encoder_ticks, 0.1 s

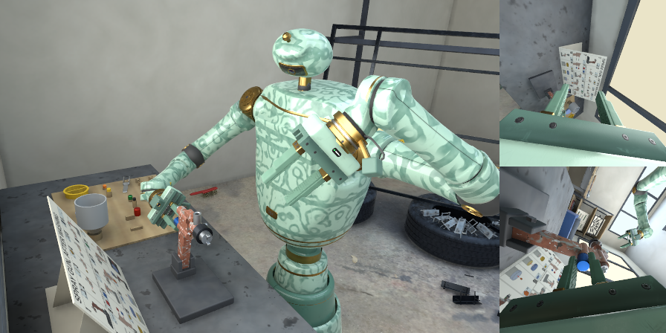R joints 43 34 -54 93 151 -52 156, 459 1 168, 1 100 0, -62 1 78, 22. L joints 2 90 42 112 -100 94 -110, 439 402 435, 62 -35 -71, 69 -18 70, 52. Torso joints 338. Base. Camera 805 868 708, -51 -78 -37, -85 53 4
2534,2430,1429,3102,3762,1452,3823,22,2069,3073,2522,3318,905,3117,795,52,338,0,0,2048

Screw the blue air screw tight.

2533,2429,1432,3103,3761,1458,3819,0,2068,3073,2522,3317,905,3117,795,52,338,0,0,2048
